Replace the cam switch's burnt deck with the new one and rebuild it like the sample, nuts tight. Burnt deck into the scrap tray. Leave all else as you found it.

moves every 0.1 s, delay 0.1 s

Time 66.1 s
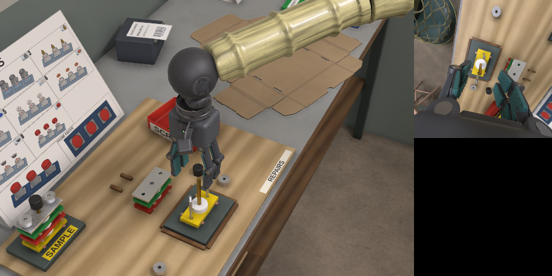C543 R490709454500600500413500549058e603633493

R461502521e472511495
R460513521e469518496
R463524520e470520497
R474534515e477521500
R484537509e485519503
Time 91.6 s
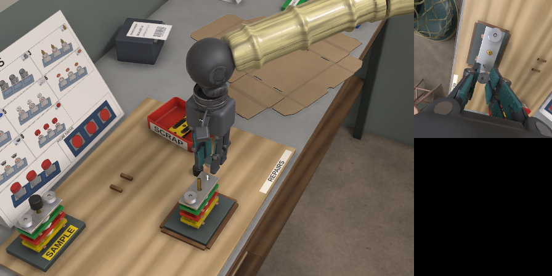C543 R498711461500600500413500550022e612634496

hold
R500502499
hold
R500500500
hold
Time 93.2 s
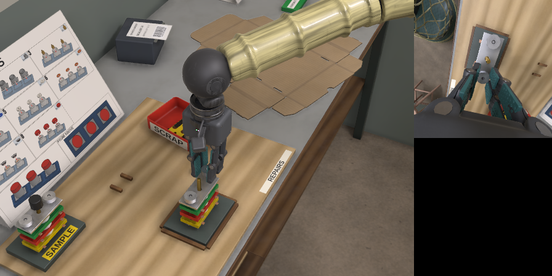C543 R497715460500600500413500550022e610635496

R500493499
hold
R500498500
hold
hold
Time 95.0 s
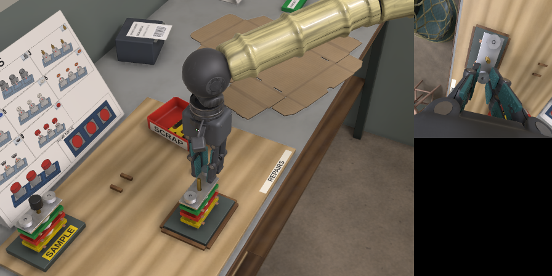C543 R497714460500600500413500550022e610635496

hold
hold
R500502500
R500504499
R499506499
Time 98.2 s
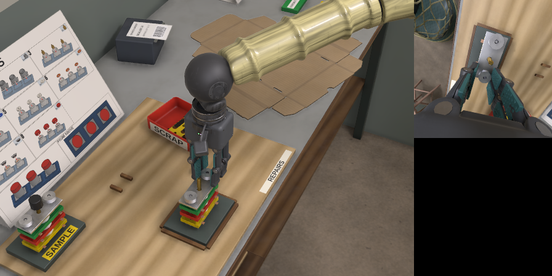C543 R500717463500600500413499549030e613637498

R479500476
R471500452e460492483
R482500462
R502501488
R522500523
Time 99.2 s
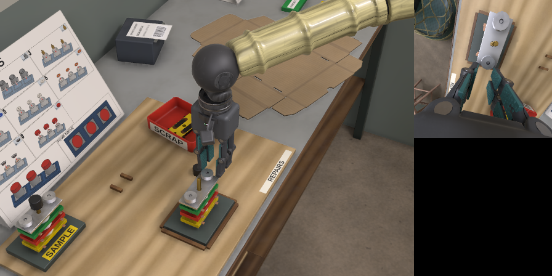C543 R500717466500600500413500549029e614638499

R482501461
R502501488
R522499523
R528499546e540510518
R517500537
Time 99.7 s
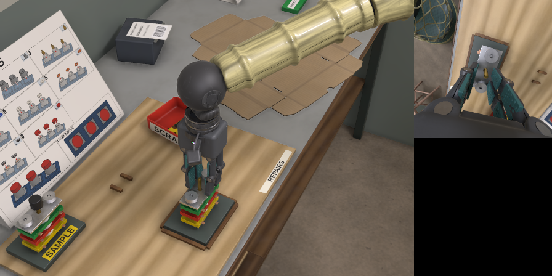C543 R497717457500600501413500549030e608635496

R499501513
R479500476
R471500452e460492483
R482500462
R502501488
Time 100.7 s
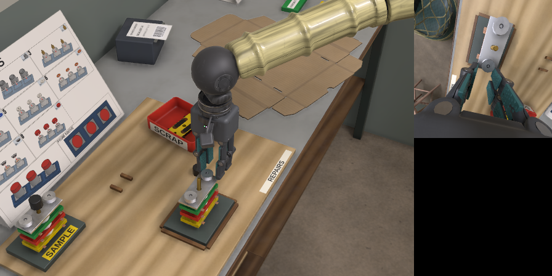C543 R501717466500600500413500549029e615638499

R471500452e461492482
R482500461
R501500485
R515499510
R516500523499497500500
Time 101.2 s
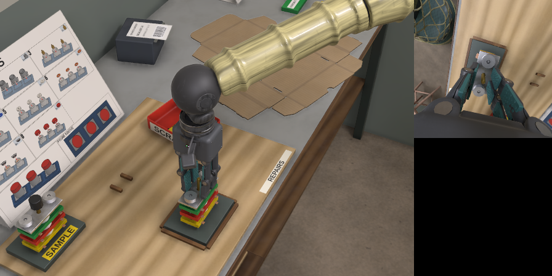C543 R494717452501600501413500550029e604635494

R511501521500484499500e514513513
R503501511500472499481e503516511
R499500503500479499500e499510506
R499500500
R501500499500499500500
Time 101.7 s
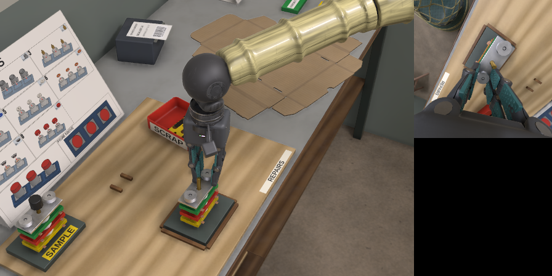C543 R497717460500600500403500522022e609640499

R501500499500503500500
R500500498500518500500
R500500498500534500500e499487492
R500500498500541499500
R500500498500541499500e499484489
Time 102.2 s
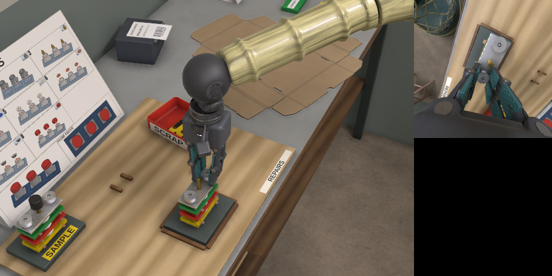C543 R497717460500600500410500545022e609637497

R501500499499527500500
R501500498499510500500
R500500498500503500500
hold
hold
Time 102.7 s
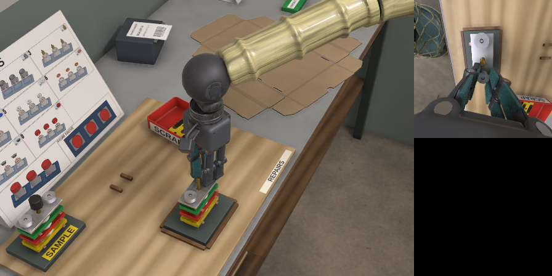C543 R497717460500600500433500575021e609633494

R500500499500500500500
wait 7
R500500500500500500513
hold
hold
hold
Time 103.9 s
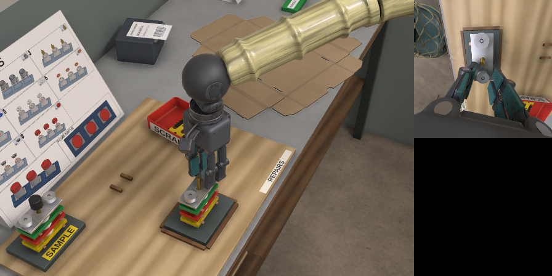C543 R497717460500600500433500575034e609633494

hold
R500495499500501500500
R500489498
R500484500
R499482505500498500504
R497487514500494500500
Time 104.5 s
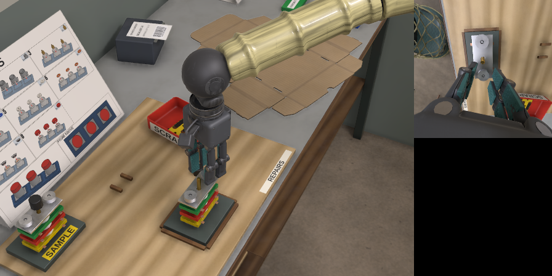C543 R497713460500600500434500575034e610631493

R494496525500488500500e502513509
R493505532500484500500e500520513
R493511534500483500500e499520512
R493516530500486500500e498519511
R494524527500490500500e497519510
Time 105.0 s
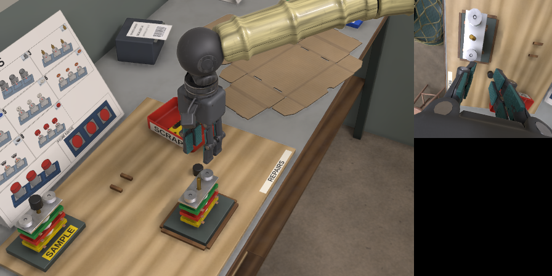C543 R494712473500600500419500558038e611637498

R495532522500494500500e496519509
R497539516e495520509
R498534508e495515506
R499523503e496509503
R500512500e499505502
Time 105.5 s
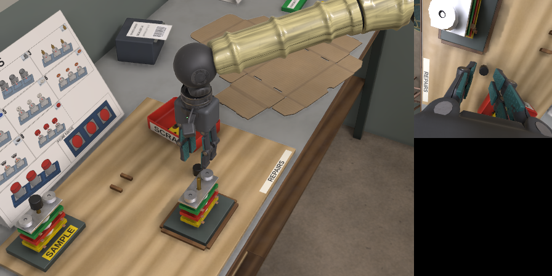C543 R492730484501600499413501549038e609648502

hold
hold
hold
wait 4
R499500500
hold
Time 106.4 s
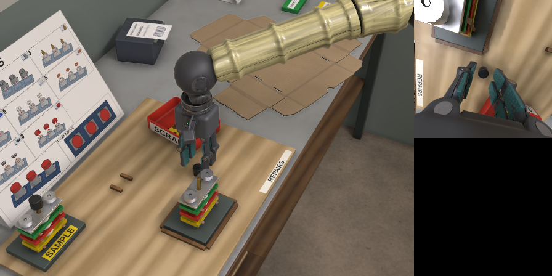C543 R492733484500600500413500550038e608649503

hold
hold
R500507499
R500514499
R500515500
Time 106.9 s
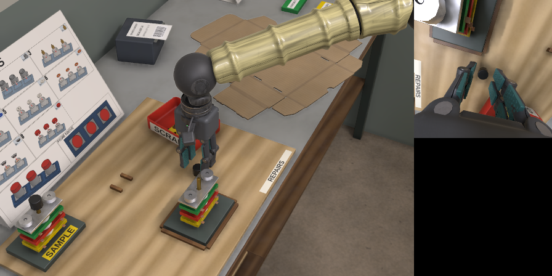C543 R492735484500600500413500550038e608649503

R500512500
R500508499
hold
hold
R500500500500500500473
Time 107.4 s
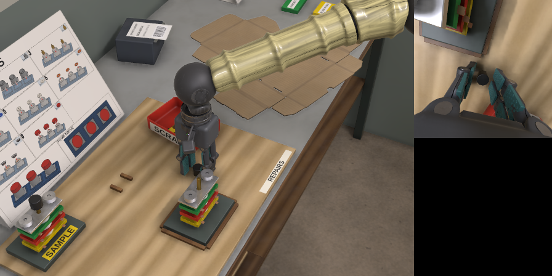C543 R492740484500600500413500550038e607651503

R500500500
hold
hold
hold
hold
R500493500e502500501
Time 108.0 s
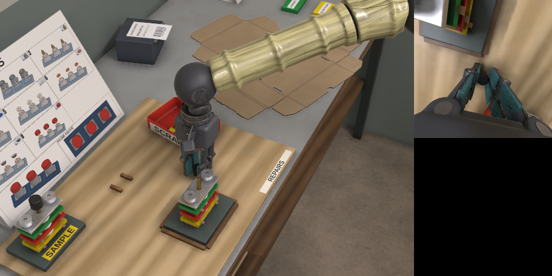C543 R492740484500600500413500550021e607651503

R500484499e504496499
R500472498e505489496
R500461495e505484494
R500455490e505479492
R501455483e503478490
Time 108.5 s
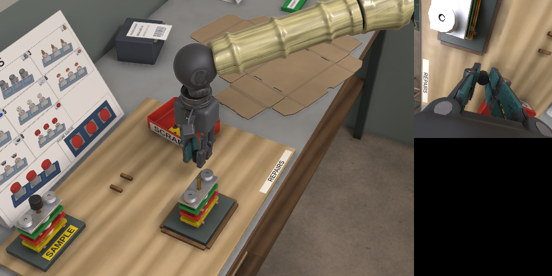C543 R492725483500600500413500550021e609647502

R501459473e501478488
R501466465e498480488
R501475458e495482487
R502485454500499500500e493484487
R502494457e492488490
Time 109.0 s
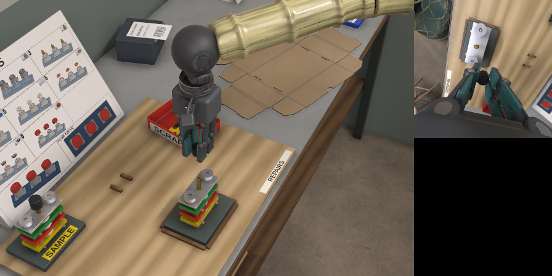C543 R493707465500600500413500549021e609635496

R501499466e492492493
R501507479e493499497
R500510491
R500507498
hold
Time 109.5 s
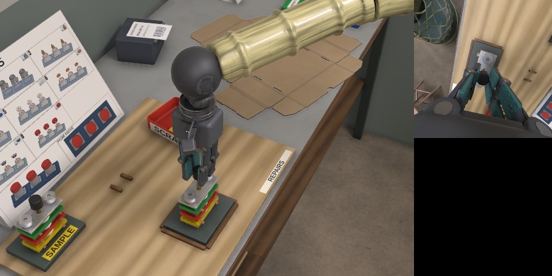C543 R493709452500600500413500549021e605632492

hold
R500502500
R500504501
R500505501
R500504500
R500503500
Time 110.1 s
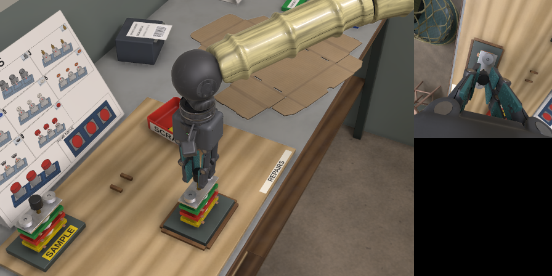C543 R493711452500600500413500549021e605633493

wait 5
R500499499
hold
R500499499
hold
hold
R500501499
R500503499
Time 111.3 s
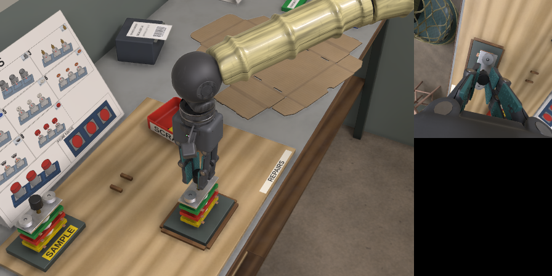C543 R493711452500600500413500549021e605633493

R500504499
R500505499
R500505499
R500505499
R500506499
R500508499
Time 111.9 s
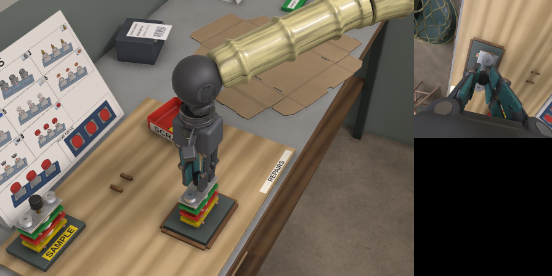C543 R493713452500600500413499549021e604633493

hold
hold
hold
R500505499
R500503499e499504502
R500500499
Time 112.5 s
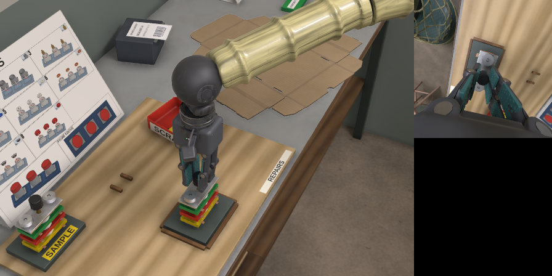C543 R493713452500600500413500549021e604633493

R500498499
R500497499
hold
hold
R500500499
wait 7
R500500500500500500517
hold
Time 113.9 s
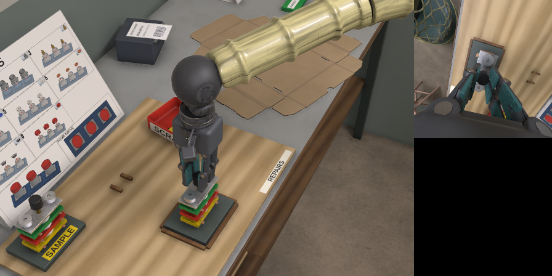C543 R493713452500600500413500549021e604634493

hold
hold
R500498499500500500522
R500493499
R500486499
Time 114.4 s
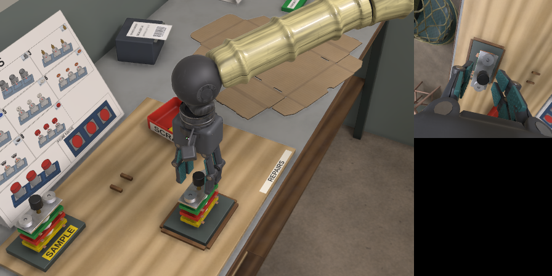C543 R493713452500600500413500549060e604634493

R500476499
R500469500e504490495
R501467500e504490495
R500469500e504490494
R500477499e502493495
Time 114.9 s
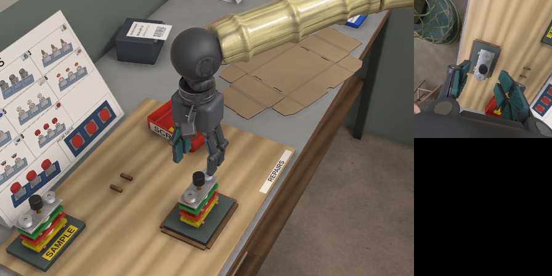C543 R493698452500600500413500549060e607629491

R500487499
R499494500
hold
hold
hold
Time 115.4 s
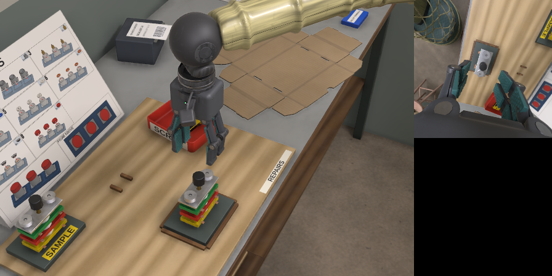C543 R493692452500600500413500549060e607626489

hold
hold
hold
R500500500
hold
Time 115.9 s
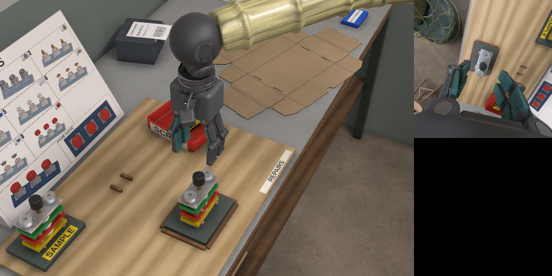C543 R493692452500600500413500549060e607626489

done
